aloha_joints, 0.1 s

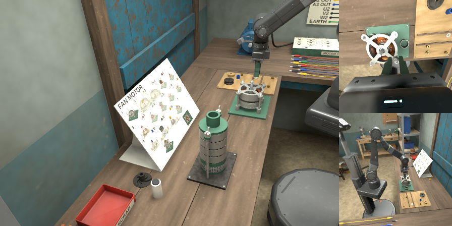R joints -30 24 107 -1 49 8, 412 128 165, 0 -1 -100, 38 -92 1, 19. Torso joints 470. Base. Camera -145 1156 726, 63 -54 -56, -69 -72 -9
[-0.528, 0.419, 1.871, -0.009, 0.850, 0.144, 0.17, 0.470, 0.000, 0.000, 0.000]

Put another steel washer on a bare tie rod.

[-0.667, 0.360, 1.900, 0.000, 0.882, 0.276, 0.14, 0.470, 0.000, 0.000, 0.000]
